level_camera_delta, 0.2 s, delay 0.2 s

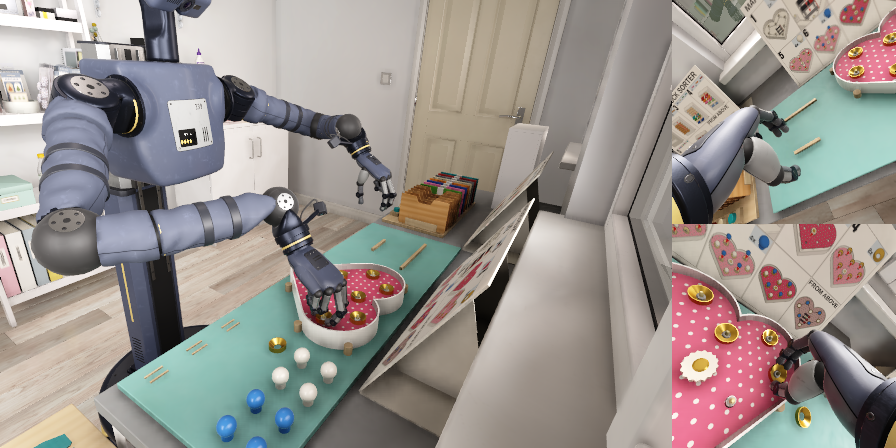R 3 434 588, 0 100 1, 81 0 -59, 25, tips 15 24 125, 24 65 125, 7 63 126, -10 43 56, -22 42 51. L 123 346 994, 0 100 0, -84 0 54, 56, tips 15 -11 124, 24 -82 126, 6 -82 125, -10 -40 66, -22 -39 59. Base. Camera 489, 2 39 92, 100 -6 0

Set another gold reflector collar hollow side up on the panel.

R500498500500500500510t500494500i500507500m500508500r500500501l501499500 L500500500500500500499t500500500i501500500m500501500r500500500l501500500 B500500500
